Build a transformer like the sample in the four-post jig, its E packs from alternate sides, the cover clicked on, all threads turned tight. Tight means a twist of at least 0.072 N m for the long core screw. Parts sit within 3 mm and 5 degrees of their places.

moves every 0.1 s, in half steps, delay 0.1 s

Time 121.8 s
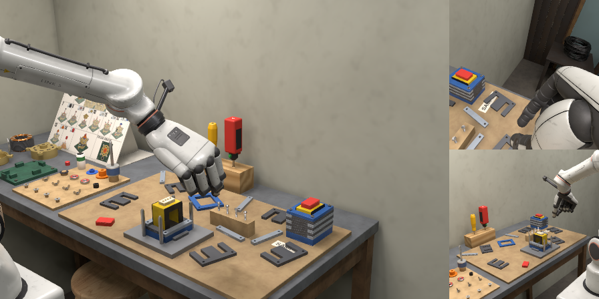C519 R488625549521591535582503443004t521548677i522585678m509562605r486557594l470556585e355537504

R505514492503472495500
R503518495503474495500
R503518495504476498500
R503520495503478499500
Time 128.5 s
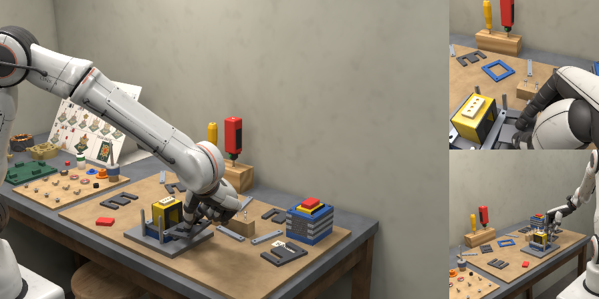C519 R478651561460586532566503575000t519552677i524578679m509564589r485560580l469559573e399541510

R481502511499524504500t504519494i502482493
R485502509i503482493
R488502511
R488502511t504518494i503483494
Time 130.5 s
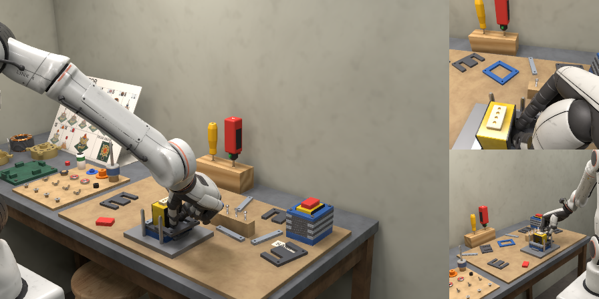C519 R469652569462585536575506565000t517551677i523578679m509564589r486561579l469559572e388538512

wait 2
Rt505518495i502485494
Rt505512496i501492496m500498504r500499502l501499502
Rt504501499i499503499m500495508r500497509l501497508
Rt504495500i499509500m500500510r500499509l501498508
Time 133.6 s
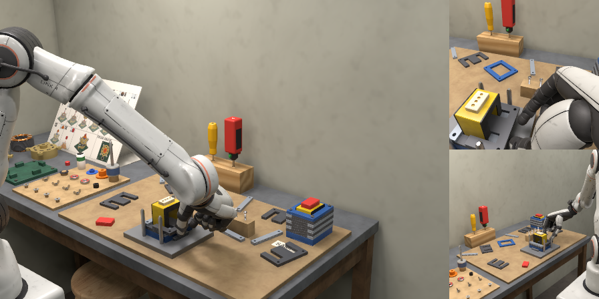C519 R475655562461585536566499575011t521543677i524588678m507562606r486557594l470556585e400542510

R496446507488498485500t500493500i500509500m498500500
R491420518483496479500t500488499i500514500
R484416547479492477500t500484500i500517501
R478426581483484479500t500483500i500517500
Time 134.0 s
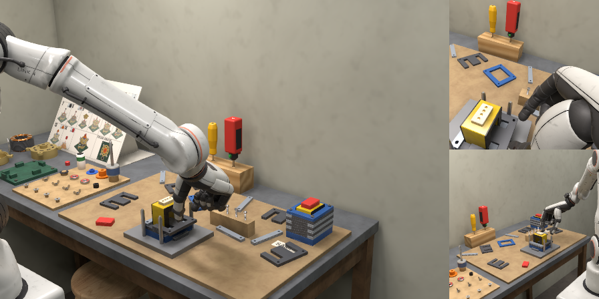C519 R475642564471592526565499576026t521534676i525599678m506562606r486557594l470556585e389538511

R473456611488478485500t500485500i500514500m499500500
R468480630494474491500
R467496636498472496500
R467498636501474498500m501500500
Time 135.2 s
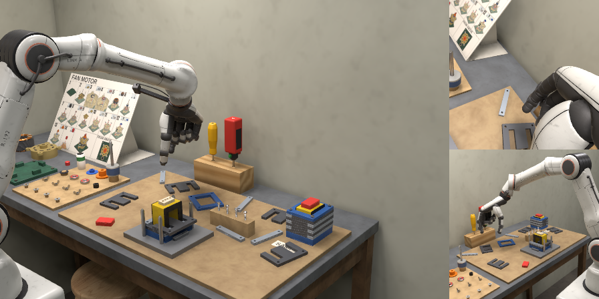C519 R453638650476597501510502600052t521516676i522616678m508562606r486557594l470556585e402549544

R479570601505482518500
R483568584504484519500
R487564575504486519500
R491554558505490518500
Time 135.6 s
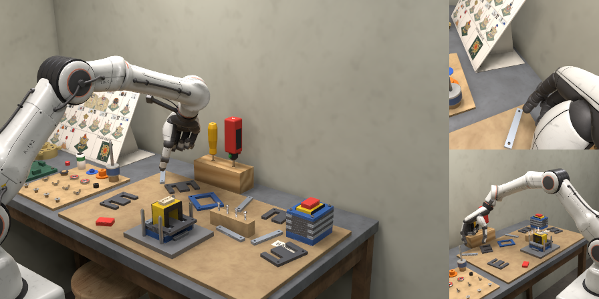C519 R449650667466594497497502600052t521516676i522616678m509562606r486557594l470556585e411563558

R495538537503494514500
R499518516
R501508503503500502500
hold
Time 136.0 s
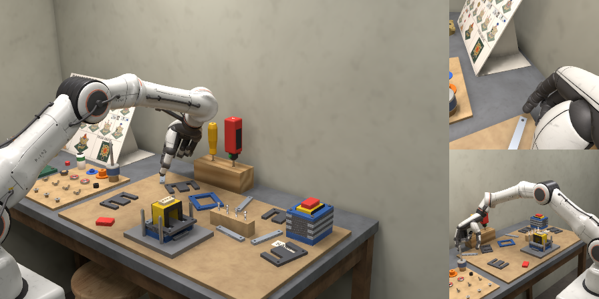C519 R447657675459591496492501600052t521516676i522616678m509562606r486557594l470556585e417577567

R502500497502502501500
hold
hold
R499512497
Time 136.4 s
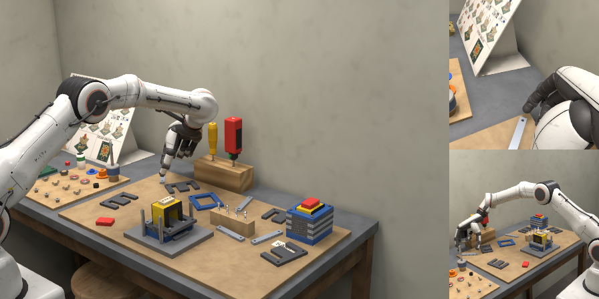C519 R447657675458591497493500600052t521516676i522616678m509562606r486557594l470556585e417577567

R497530498
R494532498
R496522499
R499508497
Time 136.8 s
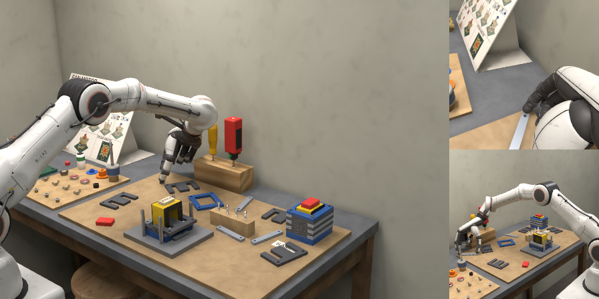C519 R447662675458591497493500600052t521516676i522616678m509562606r486557594l470556585e417578568

hold
Rt500502500i500499500
Rt500505500i500495500
R499504497502500501500i499500500
Rt499505500
Rt499505500
R498506499500500500500
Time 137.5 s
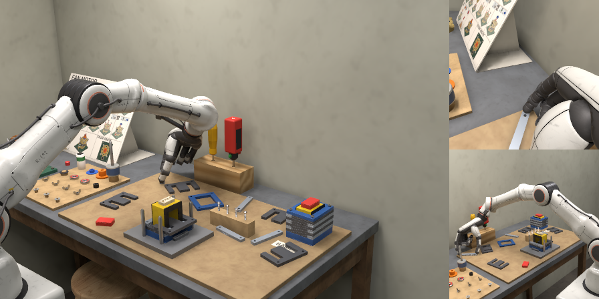C519 R447662675458591497493500600051t522518676i521617678m509562606r486557594l470556585e418578568

Rt499505500
hold
R499504497
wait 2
Rt498504500
Rt498499500
Rt499505500i501495500m500500499r500500499l500500499
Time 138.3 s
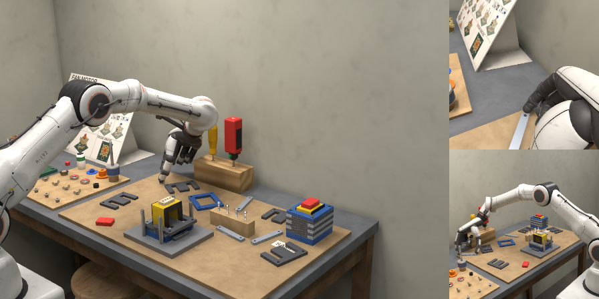C519 R447662675458590497493500600049t523519677i521617678m509562606r486557594l470556585e418579568

Rt499506500i501493500m500500496r500500497l500500497
Rm500500496r500500496l500500496
Rt499508499i500493499m500500496r500500496
Rt499509499i500493499m500500496r500501496l501501497
Rt499510499i500493500m500500496r500501497l501501497
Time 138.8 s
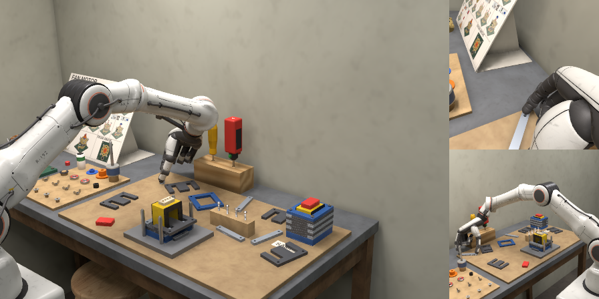C519 R447662675458590497493500600046t523520677i522612678m509562601r486557589l470556581e418579568

Rt499511499i500495500m500500496r500501497l501501497
Rt499512499i500494500m500501496r499501497l500501497
Rt499513499i500493500m500501497r499501497
R498502499t499514498i500492499m500501497r500501497l500501498
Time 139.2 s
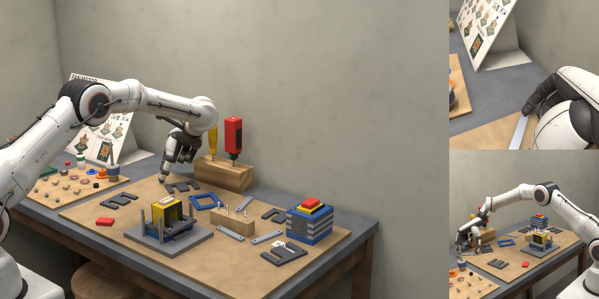C519 R447662675457590497493500600045t523520677i522611678m509563595r486558585l470558577e418578568

R498498499t499515498i500491499r500501497
R498490499t500516498i501489499m500500498r500502498l500501498
R498480499
R499456497t501516498i501486498m500500498r500501498l500500498
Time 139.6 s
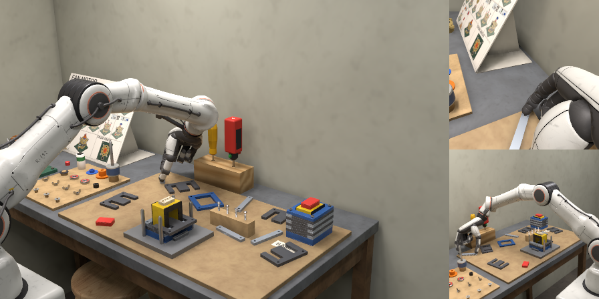C519 R447661675458590497493500600044t521522677i522612678m509563592r486560582l469559574e417578568

R499428497
R503406488500502500500t501516498m500501498r499501498l501500499
R506400476500504500500
R513400447500510500500
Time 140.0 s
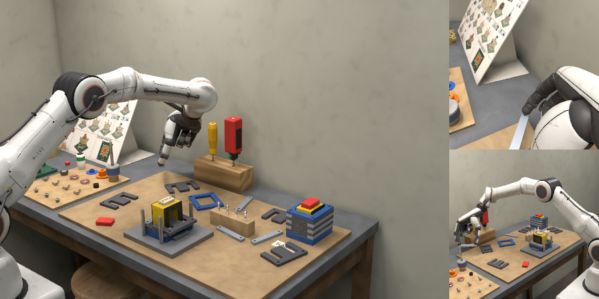C519 R447646674458591498494500600045t521522677i522613678m509564590r486561580l469559573e416573565

R520406415500516500500
R527414386499522502500
R529432371499524502500
R531456365499526502500
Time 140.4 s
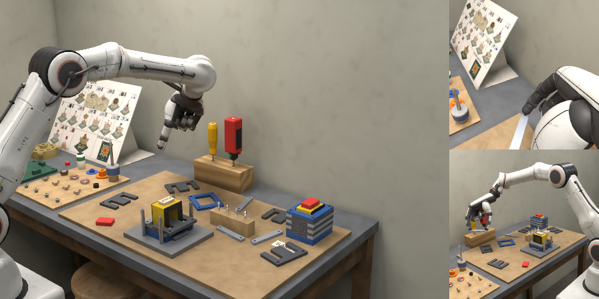C519 R452627655458591504508499600045t521522677i522613678m509564590r485561580l469559573e409557550

R530480362497526501500
R531494358496526502500
R531500360496526502500
R532500363497524501500
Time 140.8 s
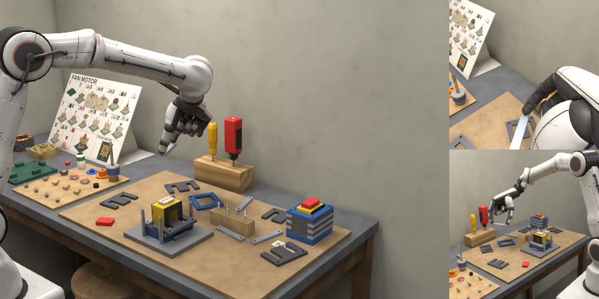C519 R459623626459590514529499596045t521522677i522613678m509564590r485561580l469559573e398543530

R530500362497524501500
R527498363497526501500
R530500359494526501500
R531506360494526501500
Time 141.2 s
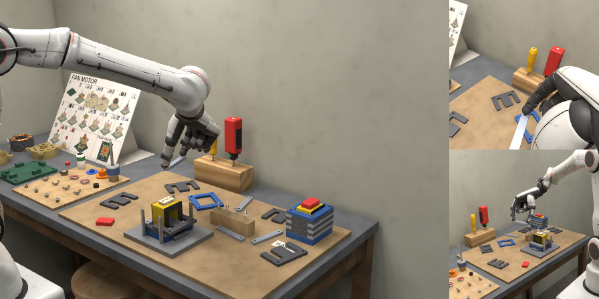C519 R465623597462590522548498588045t521522677i522613678m509564590r485561580l469559573e388538518

R530520362497524501500
R525542380497522501500
R519570405496518502500
R513588437496510502500
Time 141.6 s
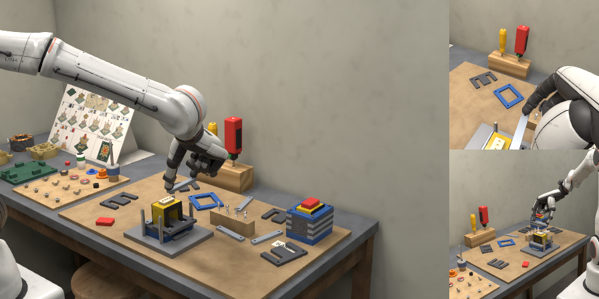C519 R472631569467590529564499577045t521522677i522613678m509564590r485561580l469559573e382537511

R505592470497504501500
R501578491
R498550499
R498522499
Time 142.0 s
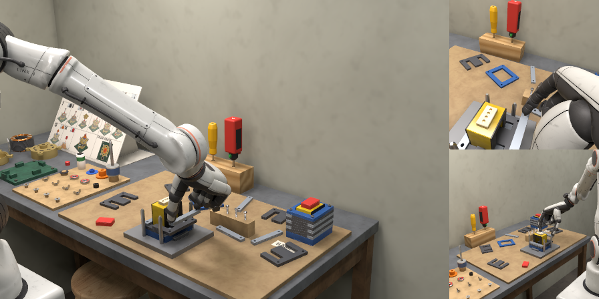C519 R473647565466590529566500575045t521522677i522613678m509564590r485561580l469559573e389538511

hold
hold
hold
R487502508479500477500t501513498i501488499m500500499l500501499
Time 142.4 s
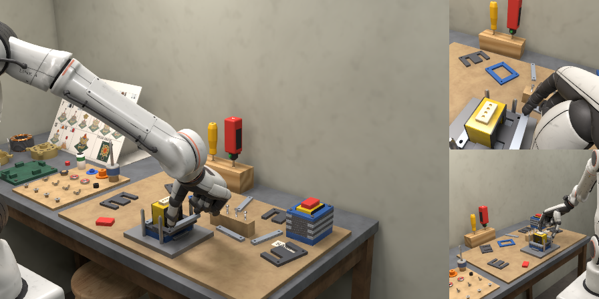C519 R473648565467590528566500575045t521522677i522613678m509564590r485561580l469559573e389538511

R475506517461502458500t501511499i501490499
R475502517468502465500t500510499i500492499
R487502508487500484500t500509499
Rt500508499i500493499
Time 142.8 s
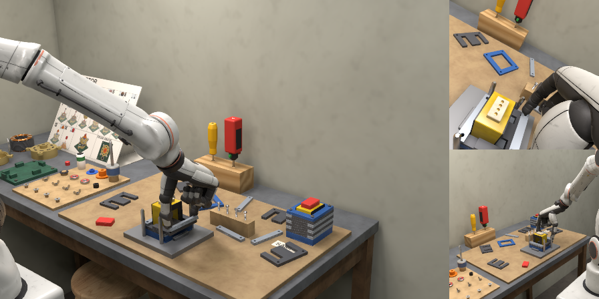C519 R470650566487599510567501574045t521523677i522613678m509564589r485561580l468560572e375536511

hold
Rt501507499
Ri501494500
hold
Rt500504500i500495500m500499503r500499502l501499502
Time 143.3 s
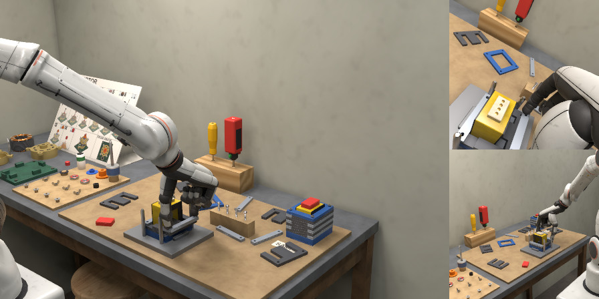C519 R470650566487599510566501575045t522523676i522613678m509564589r485561580l468560572e374536511

Rt500498500i500499500m500498509l501499504
Rt500494500i500503500m500499510r501495509l502495508
Rt500493500i500505500m500500509r500497511l501498506
Rm500500508
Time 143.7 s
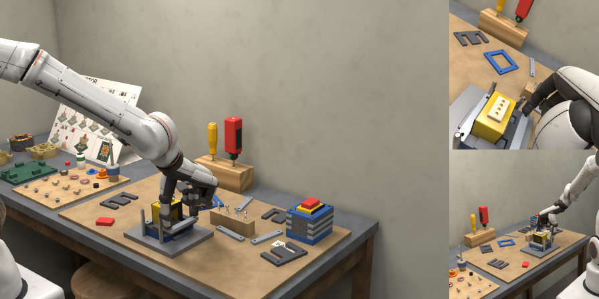C519 R470650566487599510566501575046t522521676i522613678m509562597r486559584l469557577e374536511

Rr500501505l500500502
Rl500500502
Rl501500502
R500496500r500500501l501500502
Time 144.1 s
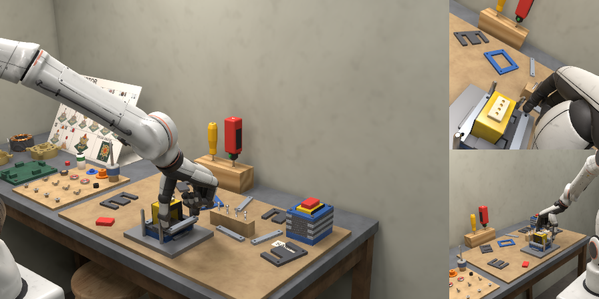C519 R470650566487599510566501575053t522515677i522618678m509562605r486557593l469556582e374536511

R501492498l501500502
R508494491503500499500
R518498480506498502500t500502500i500498500l500499501
R525508476508498505500t500505500i500495500l500499501
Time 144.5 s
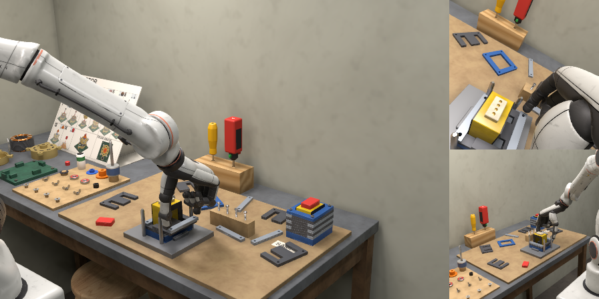C519 R472649565487598512566500575053t522516677i522617678m509562605r486557594l470556584e376536511

R527518477507500507500t500505500
R514526485506500506500t500505500i500495500
R502526497504500505500t500504500i500495500
R492518505t499500500i500499500
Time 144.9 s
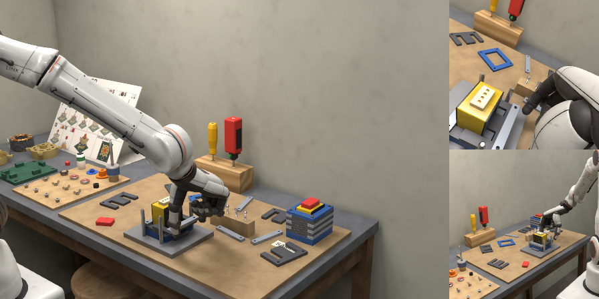C519 R476654562482597516566500575044t522522677i522611678m509562605r486557594l469555584e384537512

R487506508t500504500i500495500m500500499r500500498l501501499
R486500510t500499500i500499500m500500501r500500499l501500500
R485498512t500504500i500496500m500500499r500500499
R485498512t500508499i500494499m500500495r500500496l500500497
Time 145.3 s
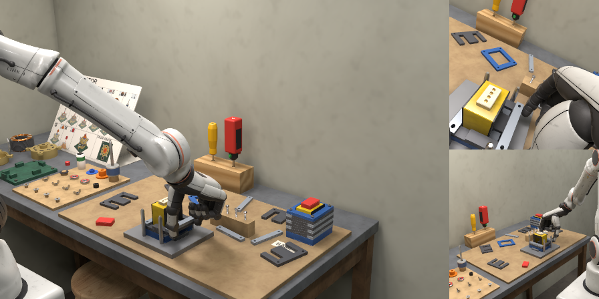C519 R473655564482597516566500575041t521523677i522608678m509562605r486557593l470555584e383537512

R485498512t500506499i500495499l501500496
R489500510t501502500i500499500m500500495r500500496
R493500507i500502500m500500496r500501496l500501497
Rt501498501i500503501m500500498
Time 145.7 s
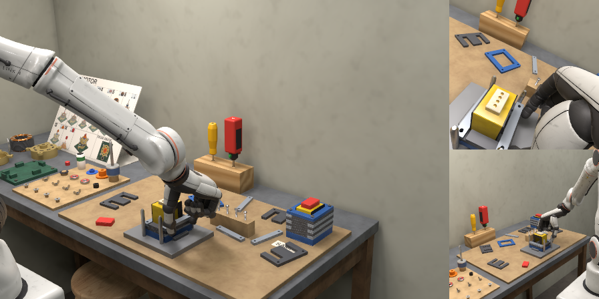C519 R471655566482597516566500575034t521528676i521604678m509562598r486557588l470556580e381537512

R497498501t500498500r499501499l500501499
Ri500502500m500500502r499500501l500500501
Rm500500503r500500502l501500502
Rt500499500r500500502
R497500501t500498500i500501500m500500502r500500502l501499502
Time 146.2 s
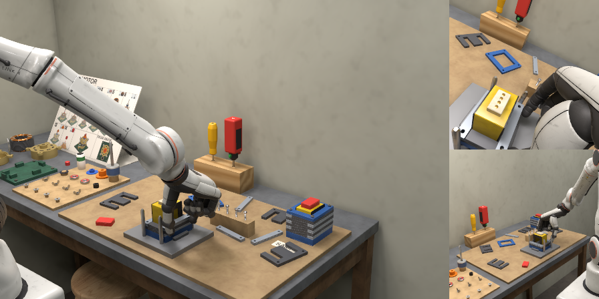C519 R471655566482597516566500575037t521526676i521607678m509562600r486558588l470557580e381537512

Rm500500502r500500502
Rm500500502l500500502
Rr500500501l500500501
Rm500500501
Rr500500501
hold
R502498497i500501500m500500501l501500501
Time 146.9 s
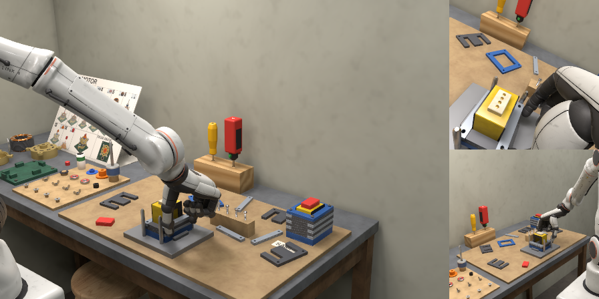C519 R470655566482597516566500575038t521525676i521607678m509562603r486558591l470556582e381537512

R506496494t501498500i500502500m500500502r500499502
R513496492t501497500i500503500m500500502l500500502
R519498493502502501500t500502500i500499500m500500502r500500502
R543500485504504505500t500509500i500493500
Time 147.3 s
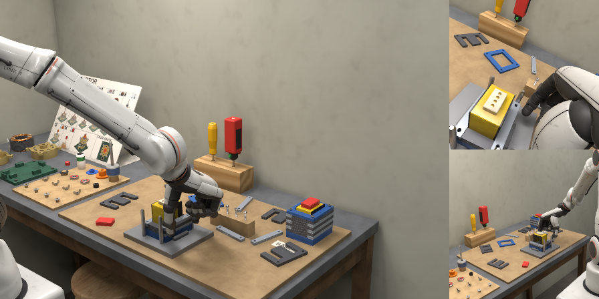C519 R472655565482597516566500575042t521523676i521609678m509562605r486557593l470556584e382537512

R573500476506508509500t500513500i500489500
R600500467510510511500t500512500i500489500
R612502461511510512500t500510500i500489500
R618504458511512512500t500509500i500489500
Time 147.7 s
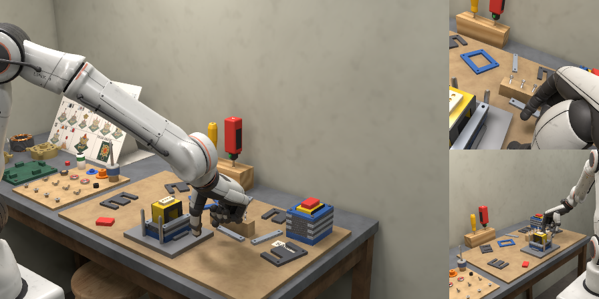C519 R489654560476594523570500572022t521537676i522598678m509562605r486557594l469556585e395540512

R620504459511512512500t500509500i500490500
R618502462511512512500t501507498i501492498m500500499r500500499l501500499
R619502460512512510500t500498500i500499500m499500500r499500500l501500500
R609506464512512508500t500500501i500500501
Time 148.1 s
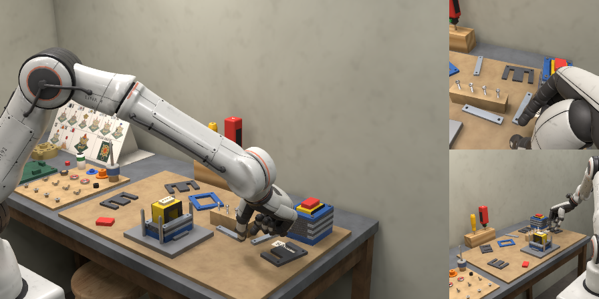C519 R515655552468589533575503566005t522547675i522585677m509562605r486557594l470556584e419551509

R592510469510512507500t501513497i502486496m500500498r500500498l500500499
R561510480507508504500t500499500i499500500m501500500r501500500l500499500
R532508487504506501500t500502500i500499500m500500501
R511502498t501513496i502489496m500500498r500500498l501500498
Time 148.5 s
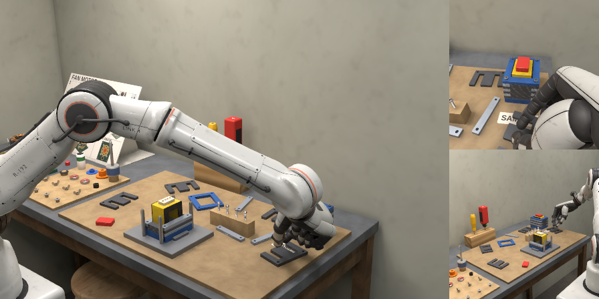C519 R533657546465584541579503561003t522548675i523583677m509562605r486557593l470555584e437567504

Rt500497501i500502501m500500501r499500500l501500500
Rt499494502i498508502m500500501l500500501
Rt499491503i498510503r500500502
hold
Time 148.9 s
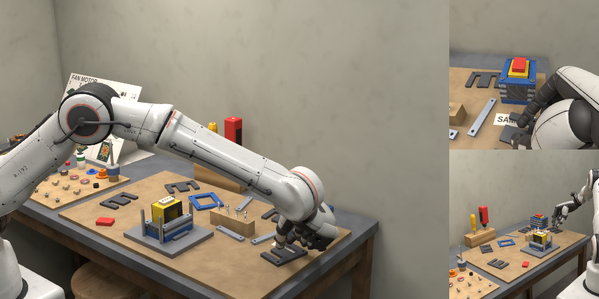C519 R534657546466584541580502561003t521548676i522584678m509562606r486557593l470555584e437567504

hold
hold
R497496501
hold
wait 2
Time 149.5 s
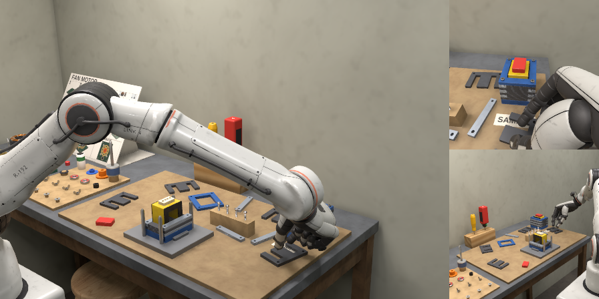C519 R534657546466584541580502561006t521547677i522585678m509562606r486557594l469555585e436567504

R498514503
R499530504
R499530504
R499516502
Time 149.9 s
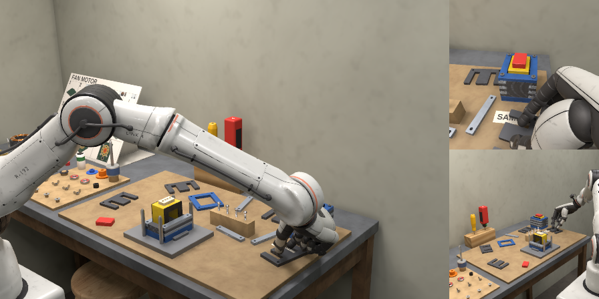C519 R534662547466584541579502561006t521547677i522585678m509562606r486557594l469555585e438569504

R497504501
hold
Ri500501500
Rt499504500i500498500
Rt499506500i500496500
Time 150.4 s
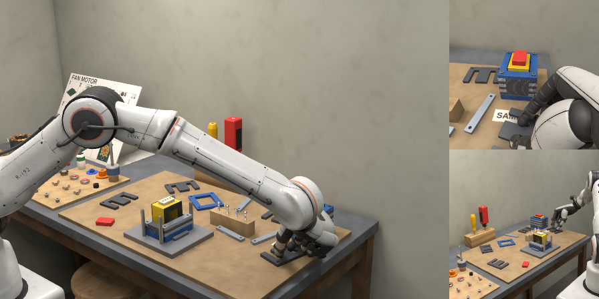C519 R534663547466584542580502561006t522547677i522585678m509562606r486557594l469555585e438569504

hold
Rt500507499i501494500
Rt499506499i501494500
Rt499501500i501494500
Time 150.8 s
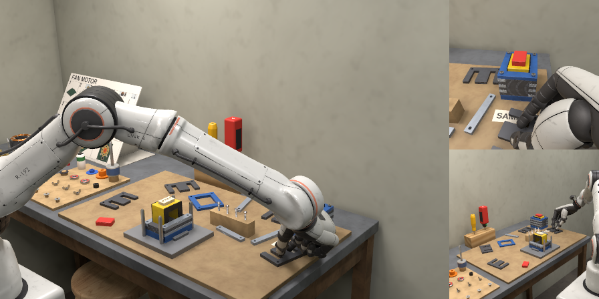C519 R534662547466584542580502561000t522552677i523581679m509562606r486557594l469555585e438569504

Rt499504498i500496498
Rt500512496i501489496m500500497r500501497l501501497
Rt501520493i503482493m500499495r500500496l501501496
Rt502522492i504480492r500500496
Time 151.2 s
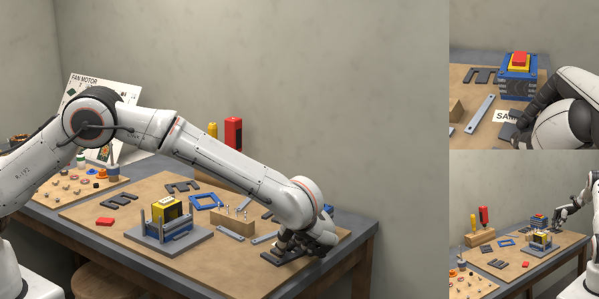C519 R534662547466584542580502561000t522551677i523579678m509562604r486558592l470556583e438569504

Rm500500495r500500496l501501496
Rm500500495r500500496
Rm500500496r500500496l501501497
Rm500500496r500501496l500501497
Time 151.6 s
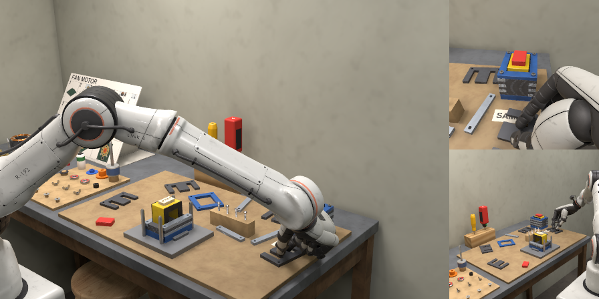C519 R534662547466584542580502560000t522552677i524580679m509562597r486557586l470557578e438569504

Rm500500496r500501496l500501497
Rm500500496r499501496l500501497
R497496501m500501496r499501497l500501497
R494492501
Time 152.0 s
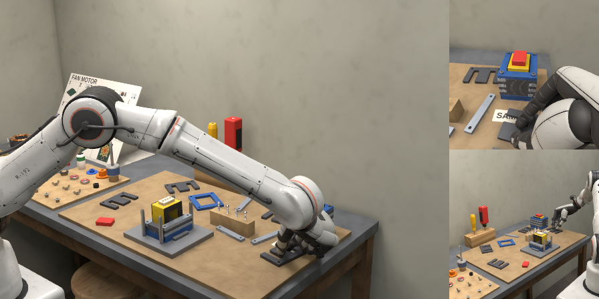C519 R534662547466584541580502561000t522552677i524580679m509562592r486558582l470558574e438569504

R491484503500506500500t501518494i502482493m500502498r500502498l500501498
R484472506500514500500t501512497i501488496m500502498
R467454510500526500500t503514496i501486495r500502499
R455440514498536499500t503516495i501484494
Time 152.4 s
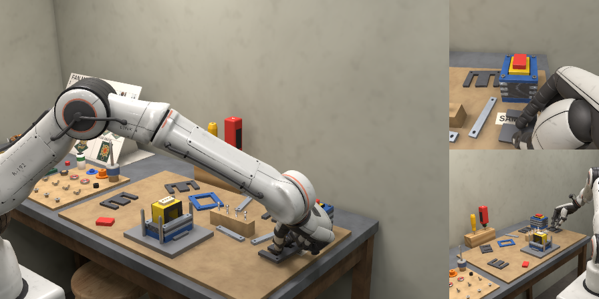C519 R532659548469584544584503554000t520553677i524580679m509564589r486560580l469560572e435565505

R447434516498540499500t503518494i502482493
R445434519498544499500t504520493i503480492
R442436519498546499500t504521493i504479492
R443436522497544501500
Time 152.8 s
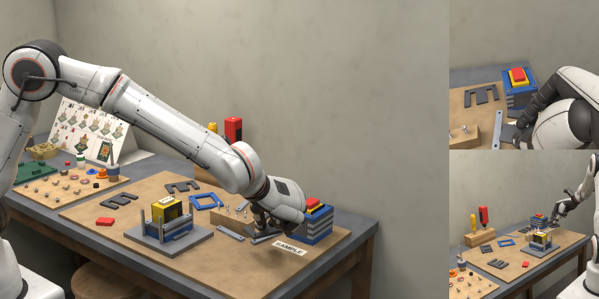C519 R522646552485585551597502525000t519552677i523580678m509565589r486561580l469560572e413547508

R446442520497542501500
R452448519497538501500
R457456518497534501500
R466466516497528501500
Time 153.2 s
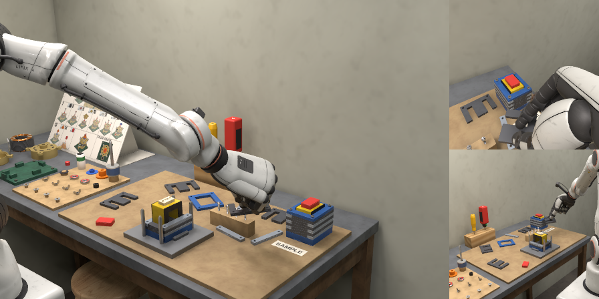C519 R510634557503585553599502490000t519552677i524579679m509565589r486561580l469560572e383537511

R470474514499522502500
R475482512499520502500
R478486512497518501500
R478488512497516501500
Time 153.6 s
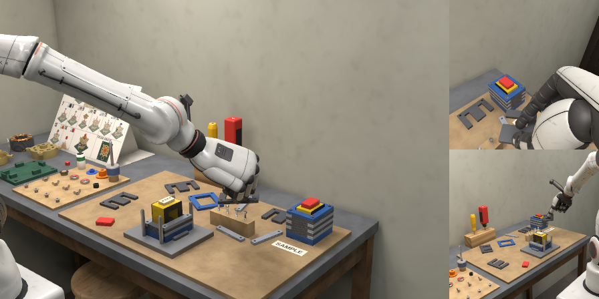C519 R505630559511585551597503475000t519552677i524579679m509565589r486561580l469560572e374536511

R479490510499516502500
R479494510502518501500
R479496510500518500500
R476496511499520502500
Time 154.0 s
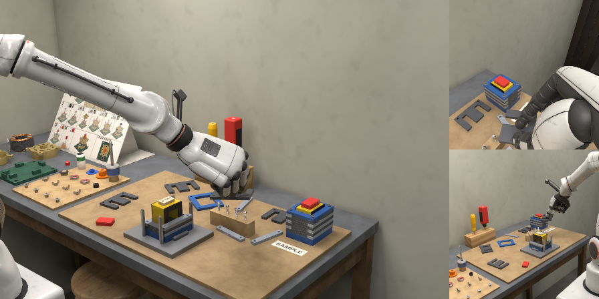C519 R500629561518585549592503461000t519552677i524579679m509565589r486561580l469560572e367536509

R475496512499522502500
R471498515500524500500
R466498516500528500500
R456498519499536502500
